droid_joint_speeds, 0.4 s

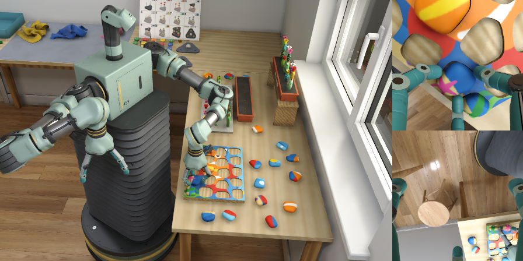R joints 109 80 -78 136 -118 139 108, 279 -360 262, 0 0 -100, 17 99 0, 142, tips 0 -82 147, 71 41 147, -71 41 147. L joints 74 7 -86 93 -143 114 66, 451 -46 35, 0 1 -100, 95 31 0, 50, tips 0 33 146, 29 -16 146, -28 -16 146. Torso joints 320. Base. Camera 1037 -974 1181, -42 66 -63, 83 55 2

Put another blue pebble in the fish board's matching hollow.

[0.00, -0.01, 0.00, 0.00, 0.00, 0.00, 0.01, 0.00, 0.000, 0.000, 0.000, 0.000, 0.000, 0.000, 0.000, 0.000, 0.000, 0.21, 0.27, 0.04, 0.02, 0.21, 0.02, -0.37, 0.63, 0.000, 0.003, 0.000, 0.003, -0.003, 0.000, -0.003, -0.002, 0.000, 0.000, 0.000, 0.000, 0.000]
